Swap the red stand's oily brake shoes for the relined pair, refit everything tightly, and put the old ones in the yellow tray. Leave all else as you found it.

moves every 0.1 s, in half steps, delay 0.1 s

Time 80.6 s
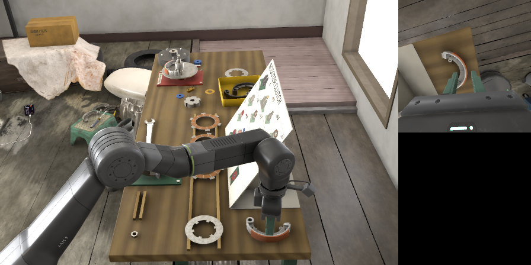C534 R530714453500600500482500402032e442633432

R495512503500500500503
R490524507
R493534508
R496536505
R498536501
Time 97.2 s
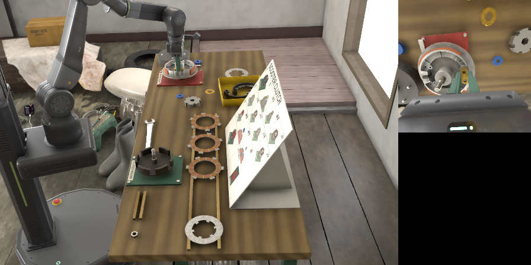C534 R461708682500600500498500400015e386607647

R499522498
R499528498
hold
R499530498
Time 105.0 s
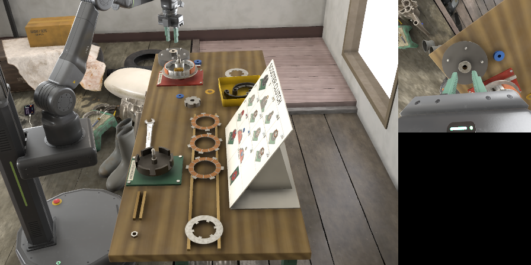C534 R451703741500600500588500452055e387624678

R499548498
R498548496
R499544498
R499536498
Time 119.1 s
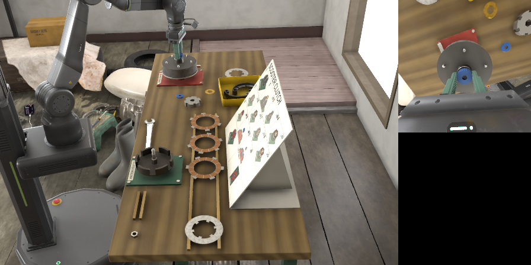C534 R461699694500600500466500406034e385608652

R499502498500616500500
R499502498500616500500
R499502498500614500500
R499500498500614500500
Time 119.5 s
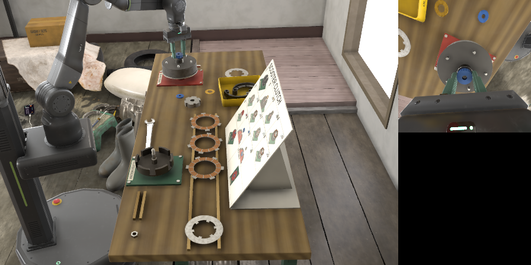C534 R461699694500600500404500472034e385608652

R499500498500614500500
R499500498500614500500
R499500498500606500500
R499500498500566500500
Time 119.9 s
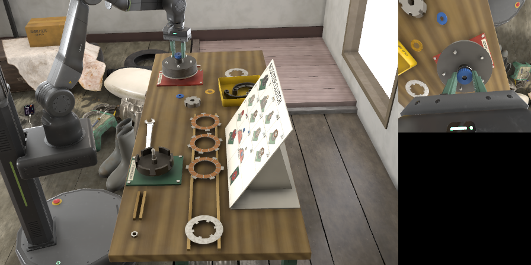C534 R461699694500600500414500551034e385608652

R499500498500524500500
hold
hold
R499500498500500500514
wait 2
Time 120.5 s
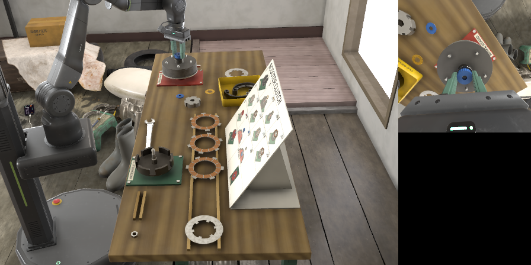C534 R461699694500600500420500560034e385608652

hold
R498498496500498500500
R496498497500484500500
R496496497500466500500
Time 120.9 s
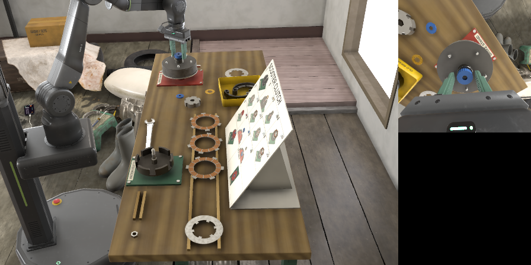C534 R461699694500600500419500559048e385608652

R497498499500434500500
R499498498500406500500
R499498498500394500500
R499498498500390500500
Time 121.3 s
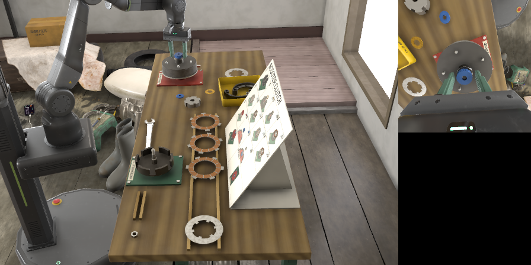C534 R461699694500600500400500509048e385608652

R499498498502390499500
R499498498500390500500
R499498498500390500500
R497500499500390500500
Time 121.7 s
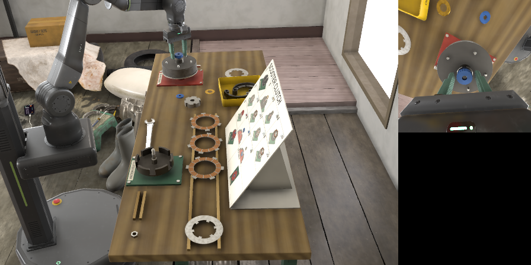C534 R461699694500600500425500433048e385608652

R499498498500390500500
R499498498500390500500
R499498498500390500500
R498500496500390500500
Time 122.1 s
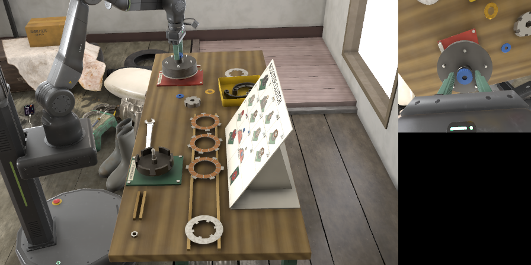C534 R461699694500600500497500400048e385608652

R499498498500390500500
R497498499500390500500
R497498499500390500500
R499498498500390500500
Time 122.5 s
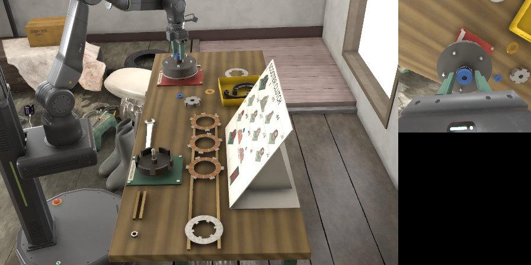C534 R461699694500600500571500429048e385608652

R499498498500390500500
R499500498500390500500
R499498498499390498500
R499498498499390498500
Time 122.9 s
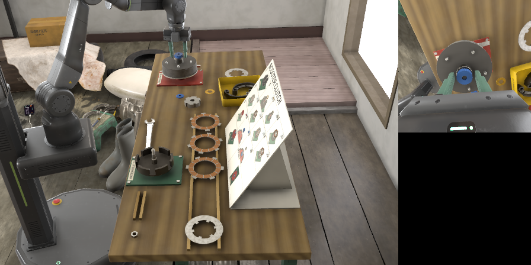C534 R461699694500600500600500492048e385608652

R496498497500390500500
R498498496500390500500
R499498498500390500500
R499498498500390500500
